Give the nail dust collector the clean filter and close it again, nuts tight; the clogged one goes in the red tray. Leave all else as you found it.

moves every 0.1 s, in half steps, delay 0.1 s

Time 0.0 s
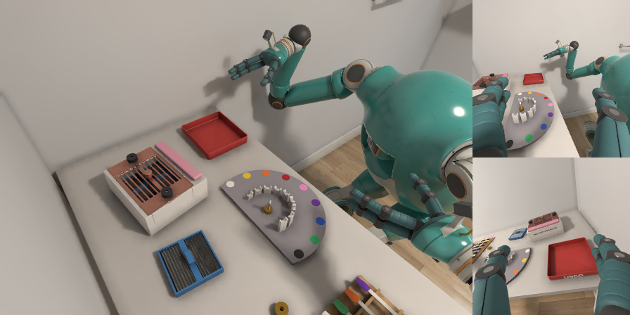C545 R516611451428529437441524578126t500425646i512574647m488574647e553666509 L576606336458507591591506541126t500575645i512426647m488426647e659648285

hold
R500496500 L500496500
R502486501e506484511 L502488501e483508504
R502476501e511472520 L502476501e474508507
R502466501e514462519 L502466501e474496507
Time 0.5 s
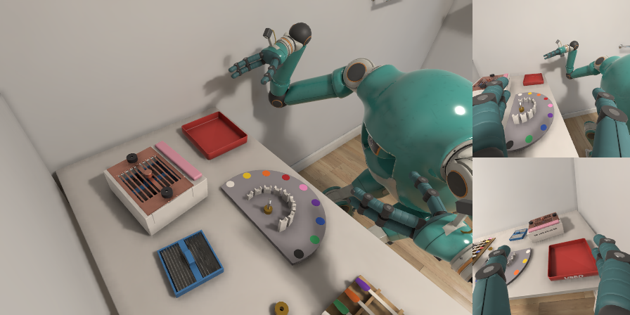C545 R516608451428529437441524578126t500425646i512574647m488574647e554662511 L576603336458507591591506541126t500575645i512426647m488426647e656649286

R500458500500500500500e510454517 L501458498500500500500e475484507
R500446500e507444516 L501448498499500502500e474474505
R500444500e503440514 L500444500e475468503
R500450500e506448511 L499450502e481468503
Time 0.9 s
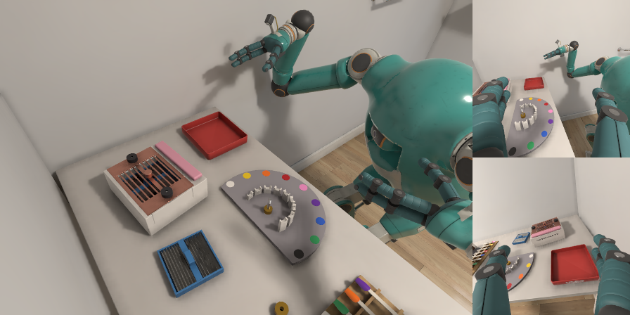C545 R516597451428529437441524578126t500425646i512574647m488574647e555650514 L577592336458507591591507541126t500575645i512426647m488426647e650644287

R500458500e510456508 L500458500e487470505
R500456500e508456507 L500456500e487468505
R500454500499500502500e508454507 L500454500e488466504
R500458500e508458507 L500458500e490466504
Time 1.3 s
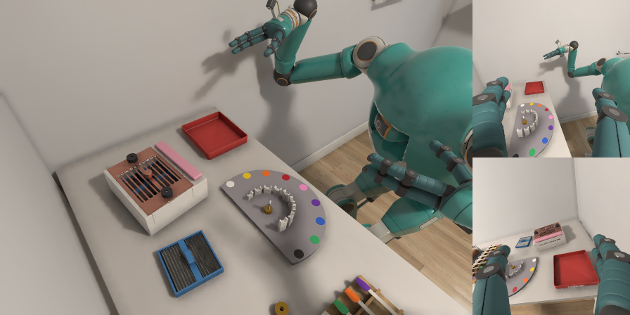C545 R516587451428528437441523577126t500425646i512574647m488574647e556639516 L576582336458507591591507541126t500575645i512426647m488426647e647636288

R500460500e507458505 L502460501e490468504
R502460501e507458505 L500460500e491468505
R502458501e509456506 L500460500e491466505
R500458500e509456506 L502458501e491466507
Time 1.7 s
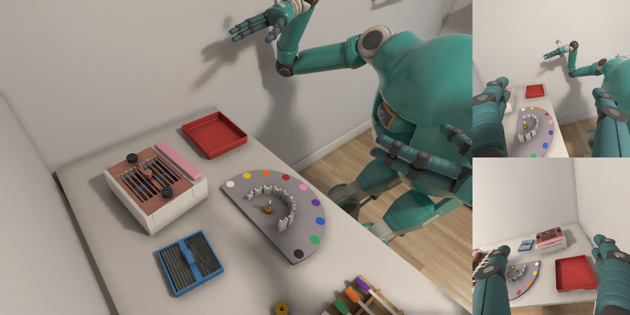C545 R516578451428528437441523577126t500425646i512574647m488574647e558630517 L577573336458507591591507541126t500575645i512426647m488426647e645629289

R500460500e511458505 L500458500499500502500e491466507
R500460500e511458505 L500458500e491464507
R500458500e513456505 L500460500e493464508
R500458500e513456505 L500458500e492462510
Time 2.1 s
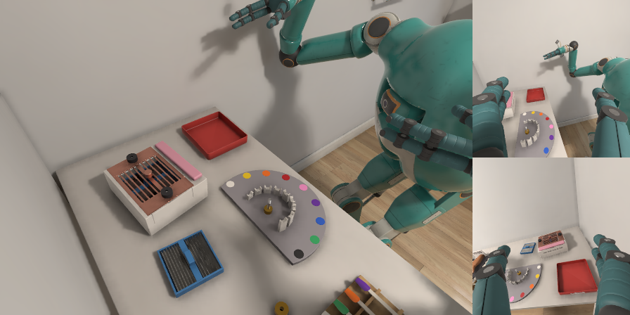C545 R516568452428528437441523577126t500425646i512574647m488574647e560620518 L577564337458507591591507541126t500575645i512426647m488426647e643621291

R500462500e517458505 L501460498e491464511
R500470500e522464505 L498468499e494468515
R498480499e528472505 L496480498501500498500e500474517
R496494498501500498500e522484505 L496492498e498486514
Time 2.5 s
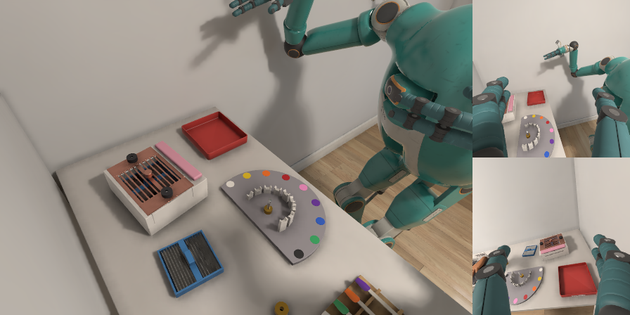C545 R516562451428528437441523577126t500425646i512574647m488574647e565613519 L576557336459507591591507541126t500575645i512426647m488426647e642614294

R496502498 L496502498499498497500e495500507
R498504499 Le496504500
R500496500500500500500 L502496501500500500500
hold
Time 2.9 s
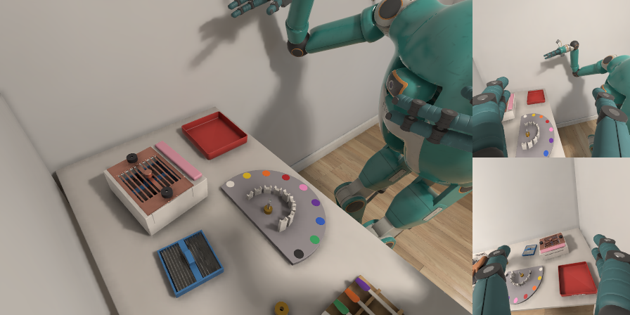C545 R515562451428529437441524578126t500425646i512574647m488574647e566612520 L576557336458507591591506542126t500575645i512426647m488426647e641614295

R502498501
R497500492500498500500t500506500i500494500m500494500 L493502506498500499500t500493500i500507500m500507500
R483508474498496499500t500512500i500488500m500488500 L478514521496502494500t500488500i500512500m500512500
R466516452494492498500 L460530540494506489500t500488500i500512500m500512500
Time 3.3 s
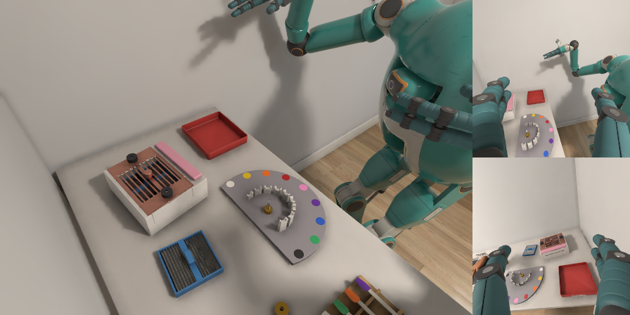C545 R514563449429529436440524577120t500431646i512568647m488568647e565613518 L574559338459509591591505541119t500569646i512432647m488432647e640614295

R448524427493486497500t500510499i500490499m500490499 L440544558490508483500t500490500i500511500m500511500
R437530410493484497500t500507500i500489500m500489500 L428554570487510480500t500493500i500511500m500511500
R433536404493484495500t500506500i500489500m500489500 L424560575485510479500t500495500i500511500m500511500
R433538404495484491500t500505500i500488500m500488500 L422562574482508480500t500495500i500511500m500511500
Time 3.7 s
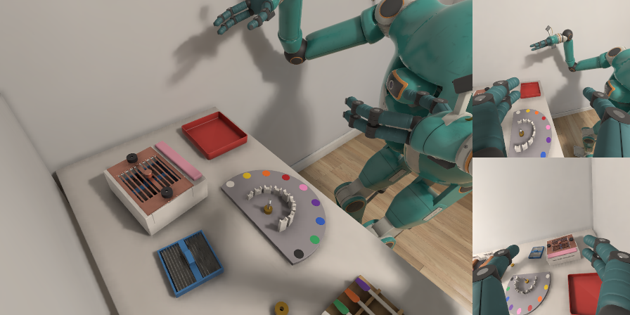C545 R501570431438528427433530568096t500442646i512554647m488554647e562616506 L560571353468523592594495534095t500558646i512446647m488446647e630611296

R432544408496486490500t500506500i500489500m500489500 L422562574478508480500t500494500i500511500m500511500
R432550412498488484500t500507500i500488500m500488500 L422562574473508481500t500493500i500511500m500511500
R434556419502488479500t500508500i500488500m500488500 L423560572473508482500t500492500i500511500m500511500
R441554433505490478500t500509500i500488500m500488500 L433554564473506487500t500491500i500512500m500512500
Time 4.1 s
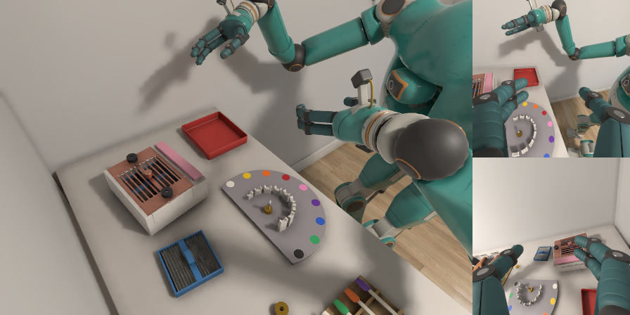C545 R487581412449534421431539561075t500449646i512541647m488541647e556614492 L544585369479543588595487529075t500551646i512459647m488459647e613605301

R455544451506494481500t500509500i500488500m500488500 L450542549478504491500t500491500i500512500m500512500
R473526472503496486500t500509500i500495500m500495500 L468526530485502494500t500491500i500506500m500506500
R490510487t500509500i500495500m500495500 L486510514t500491500i500505500m500505500
Rt500511500i500496500m500496500 Lt500489500i500504500m500504500
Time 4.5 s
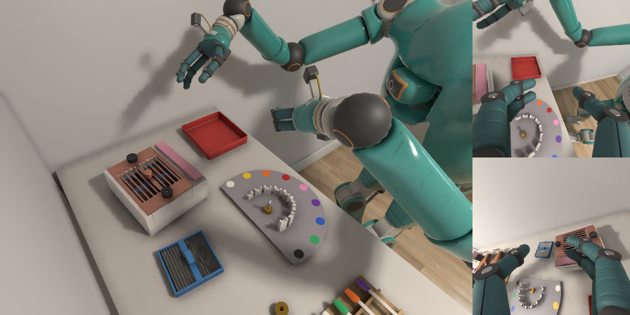C545 R480588404456541420433545559055t500460646i512532647m488532647e553610485 L537592377484554583595485528055t500540646i512468647m488468647e604601306

R500498500t500511500 Lt500489500
Rt500506499i500494499m500494499 Lt500494499i500507499m500507499
Rt500502500i500499500m500499500 L500500500i500501500m500501500
Rt500502500 Lt500498500
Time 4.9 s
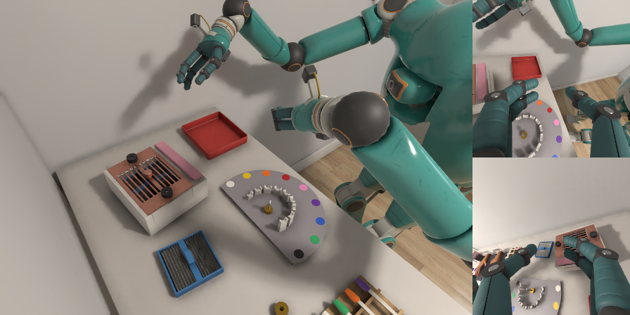C545 R480588404456541420433544559041t500469645i512527647m488527647e554610485 L536592377484554583595485528040t500531645i512474647m488474647e604601306

R499498502t500502500 Lt500498500i500498500m500498500
hold
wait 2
B502501501
B510503503
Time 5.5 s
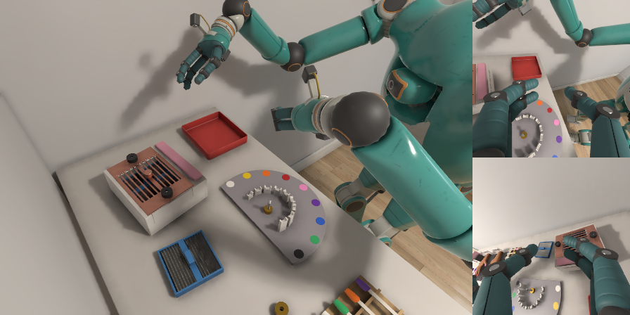C545 R480588404456541420433544559040t500470645i512527647m488527647e553610485 L537592377484554583595485528040t500529645i512472647m488472647e604601306

B523508506
B536512509
B547516511
B554519513
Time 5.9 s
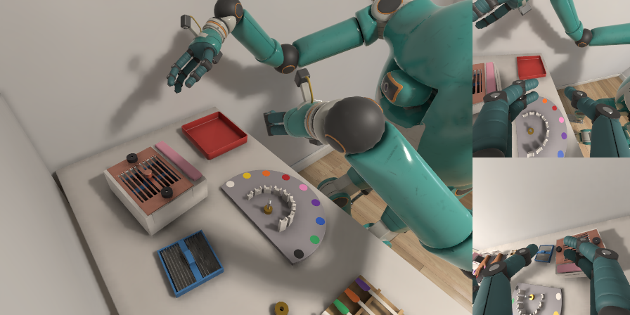C545 R470588395458541419432544558040t500470645i512527647m488527647e539610474 L528591368482554582594486530040t500529645i512472647m488472647e594601297

B557520515
L501500498 B557520515
B554519514
B548516512
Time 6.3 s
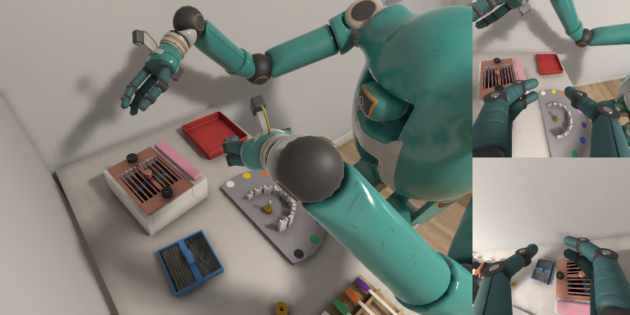C545 R450588372461541417429544555040t500470645i512527647m488527647e515610455 L508592348479554582593485534040t500529645i512472647m488472647e578601280

B538513510
B525509507
B512504503
hold
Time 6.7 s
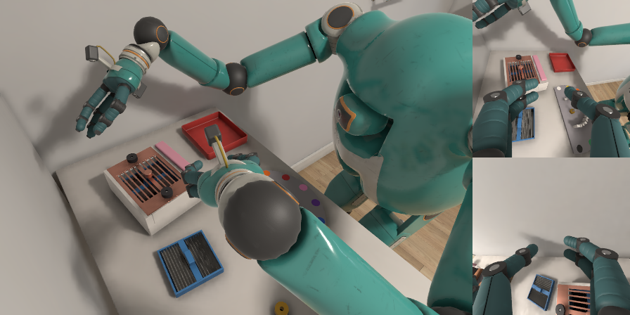C545 R437589358464541416428545553040t500470645i512527647m488527647e504610445 L497592335477554581592485536040t500529645i512472647m488472647e571601271

hold
hold
hold
hold
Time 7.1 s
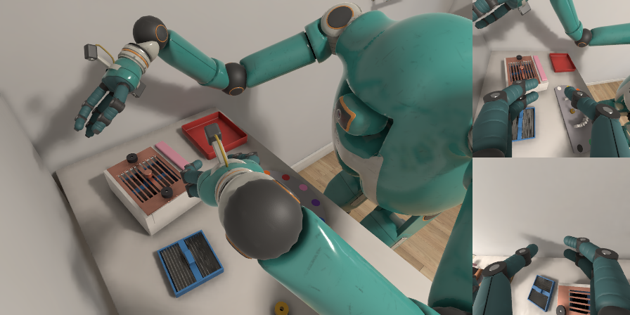C545 R438588359463541416428544553040t500470645i512527647m488527647e504610445 L497591336476554581592486536040t500529645i512472647m488472647e571601272

hold
hold
R496516505508502490500 L487514512490502498500
R493534512520504478500 L468530526478504495500
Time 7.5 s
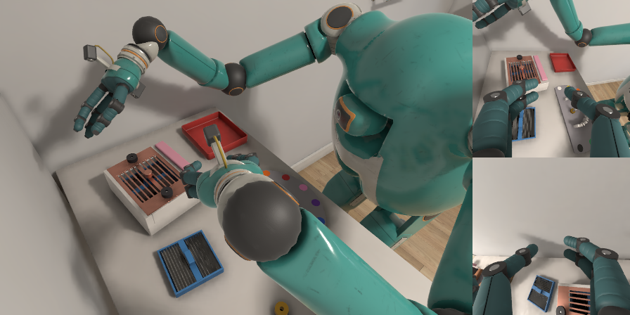C545 R438588359464541417428545553040t500470645i512527647m488527647e504609445 L497592336477554581592486537040t500529645i512472647m488472647e569601272

R489552521531508465500 L450546544464508494500
R487568531541512456500 L437556554454510492500
R490572546552520452500 L431562558445510491500
R496570557556524454500 L432564556443512492500
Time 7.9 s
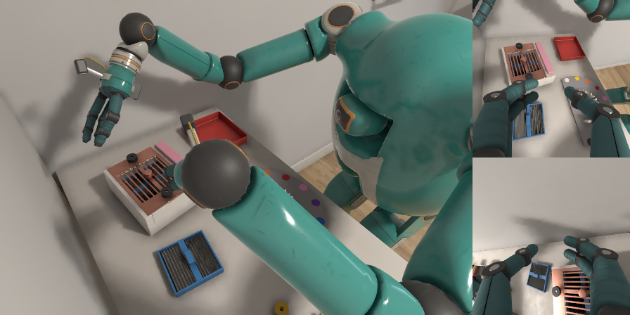C545 R436602364474570433446547570040t500470645i512527647m488527647e500599442 L486603345485576563594491533040t500529645i512472647m488472647e553591284

R501566565558528459500 L438564552440514493500
R504566569558530463500 L441562549440516493500
R507558568558530469500 L446554543445516493500
R507550561551528475500 L453548537450514495500
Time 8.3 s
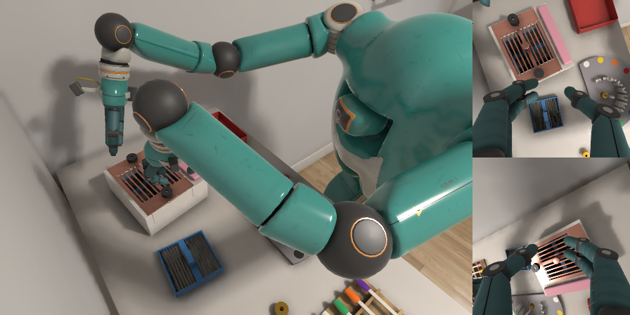C545 R437617379490596473475524594040t500470645i512528647m488528647e497589436 L473617356496597525597498524040t500529645i512472647m488472647e537579308

R505536547539520484500 L465536527461510495500
R504526532527514492500 L478524517476508497500
R503512514515506495500 L490512509487504499500
R501504503
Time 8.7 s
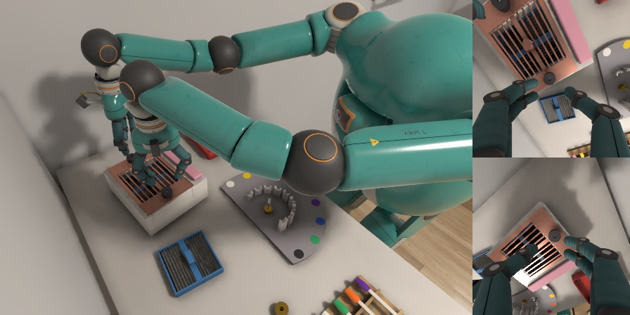C545 R439624389500600499491501600040t500470645i512528647m488528647e497586432 L467624360500600501599500517040t500529645i512472647m488472647e532574326

hold
hold
hold
hold
hold
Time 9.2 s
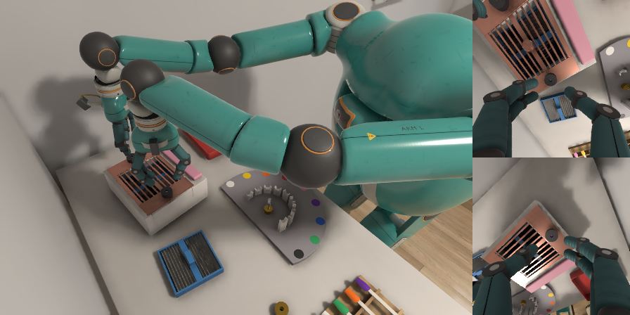C545 R439624389500600500490500600040t500470645i512528647m488528647e497585431 L467624360500600500598500517040t500529645i512472647m488472647e532574326

R500502500
hold
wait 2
R498516499t500502500i500498500m500498500 L498516499t500498500i500501500m500501500
R496532500t500507499i500494499m500494499 L498534499t500493498i500505499m500505499
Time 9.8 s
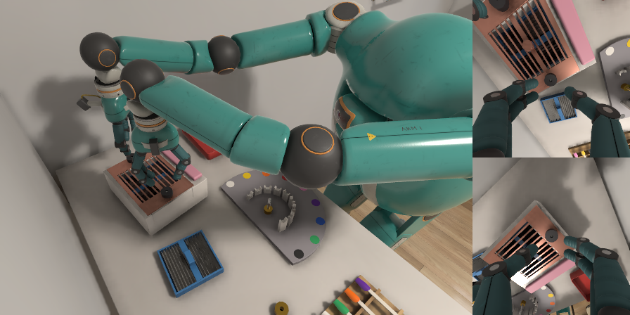C545 R439625389500600500490500600040t500470645i512528647m488528647e497586431 L466625360500600500598500517040t500529645i512472647m488472647e532575326

R496544500t500502499i500498499m500498499 L500546500t500498500i500502500m500502500
R496542500t500507498i500494498m500494498 L500546500t500493499i500506499m500506499
R498536499t500504500i500496500m500496500 L499538502t500497501i500504500m500504500
R500526500t500503501i500497501m500497501 L500526500
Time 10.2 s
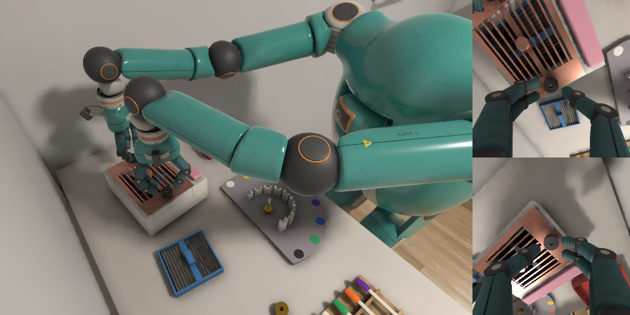C545 R438634390500600500490500600029t500476644i512523645m488523645e498590431 L466634360500600500598500517031t500524645i512476646m488476646e533580326

Rt500502501i500498501m500498501 L500512500t500497501i500504501m500504501
R500504500t500500501i500496501m500496501 Lt500496500i500504500m500504500
Rt500498500i500495500m500495500 Lt500495500i500504500m500504500
Rt500498500i500495500m500495500 L500500500t500499500i500505500m500505500
